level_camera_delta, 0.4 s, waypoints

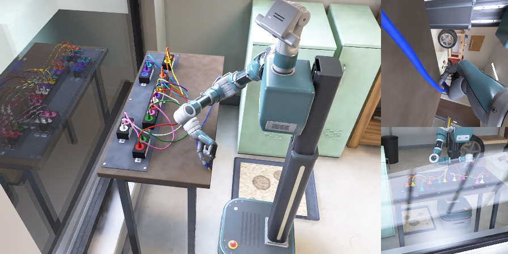R 68 1104 950, -9 65 -76, 99 -2 -13, 0, tips 3 44 119, 24 49 121, 6 45 63, -10 42 56, -22 42 51. Base. Camera 1120, 0 69 73, 100 0 0

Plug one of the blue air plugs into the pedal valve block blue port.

R497509501502500500500t514516495i496486494m500499501r499500500l501499501 B500500500
